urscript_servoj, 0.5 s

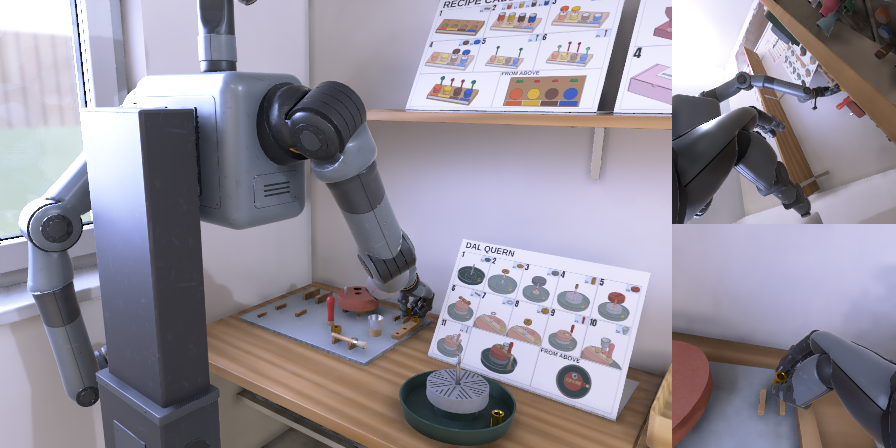R joints 30 8 -51 50 -12 -33 95, 650 -9 37, 15 35 -93, 96 -27 5, 9, tips 17 34 124, 25 62 125, 6 57 124, -13 54 121. L joints -53 13 -20 63 -9 104 -91, 91 266 114, 88 34 32, -28 93 -22, 96, tips 17 13 122, 29 -106 123, 6 -107 125, -18 -107 121. Torso joints 851. Base. Camera -547 -792 614, 73 64 -23, 66 -75 0
servoj([0.5313, 0.1365, -0.8971, 0.8659, -0.2109, -0.5705, 1.6517]) # right
rq_move(230) # right
set_thumb([0.017, 0.034, 0.124]) # right
set_index([0.025, 0.062, 0.125]) # right
set_middle([0.006, 0.057, 0.124]) # right
set_ring([-0.013, 0.054, 0.121]) # right
servoj([-0.9206, 0.2321, -0.3455, 1.0917, -0.1648, 1.8081, -1.5806]) # left
rq_move(0) # left
set_thumb([0.017, 0.013, 0.122]) # left
set_index([0.029, -0.106, 0.123]) # left
set_middle([0.006, -0.107, 0.125]) # left
set_ring([-0.018, -0.107, 0.121]) # left
set_torso([0.851])
set_base([0.000, 0.000, 0.0000])

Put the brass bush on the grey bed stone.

servoj([0.4604, 0.2603, -0.8871, 1.1909, -0.1372, -0.7577, 1.5796]) # right
rq_move(255) # right
set_thumb([0.019, 0.046, 0.120]) # right
set_index([0.024, 0.053, 0.122]) # right
set_middle([0.006, 0.053, 0.123]) # right
servoj([-0.9209, 0.2318, -0.3458, 1.0915, -0.1654, 1.8085, -1.5816]) # left
set_index([0.029, -0.106, 0.124]) # left
set_base([0.000, 0.000, -0.0002])
